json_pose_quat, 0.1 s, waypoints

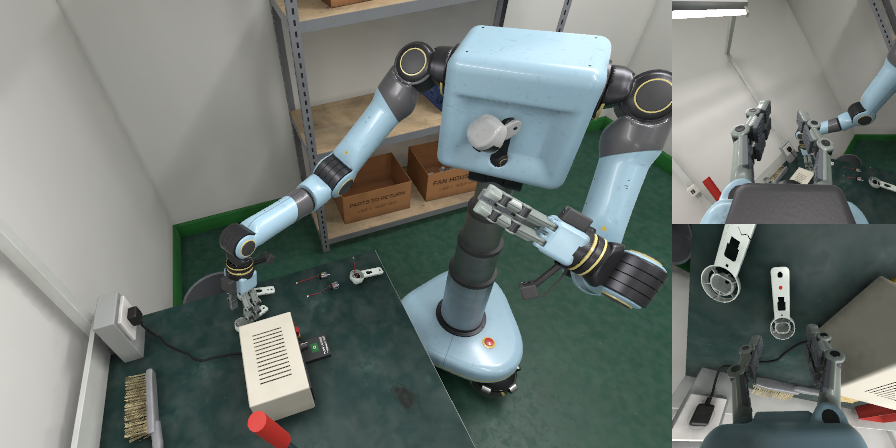R 608 -482 70, 25 -5 -97, 17 99 -1, 56. L 466 24 525, -5 -95 30, -83 -13 -54, 35. Camera 967 66 942, -60 -38 -70, -47 88 -8
{"right": {"position": [0.608, -0.482, 0.070], "rotation": [0.129, 0.085, 0.988, -0.014], "gripper": 0.056}, "left": {"position": [0.466, 0.024, 0.525], "rotation": [0.394, 0.259, -0.530, 0.705], "gripper": 0.035}}

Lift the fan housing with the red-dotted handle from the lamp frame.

{"right": {"position": [0.619, -0.486, 0.038], "rotation": [0.130, 0.085, 0.988, -0.014]}, "left": {"rotation": [0.393, 0.258, -0.530, 0.705]}}
